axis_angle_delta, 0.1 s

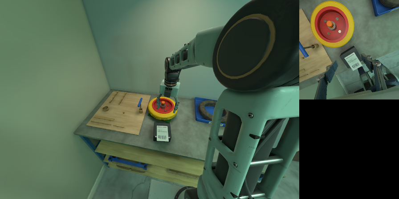R 458 130 1138, 0 0 -100, -17 -99 0, 90. Base. Camera 3 151 1593, 74 14 -65, 19 -98 0

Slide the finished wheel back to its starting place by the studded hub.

done
